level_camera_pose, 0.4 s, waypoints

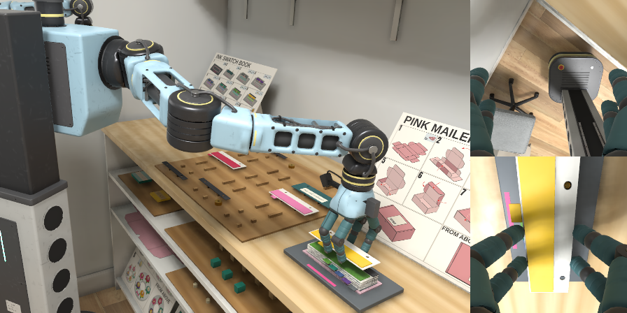R 237 471 743, -1 100 1, 85 0 53, 45, tips 19 -31 131, 19 30 131, -19 30 131, -19 -31 131. L -484 301 1480, 0 100 0, 92 0 -39, 112, tips 19 66 131, 19 -66 131, -19 -66 131, -19 66 131. Base. Camera 538, 1 36 93, 100 -4 0
R559618436499600501585500553045t500500500i500500500m500500500r500500500 L379575620500600500592500461112t500500500i500500500m500500500r500500500 B500500500

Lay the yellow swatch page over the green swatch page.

R559619436499600501585500553030t500502500i500495499m500496499r500504499
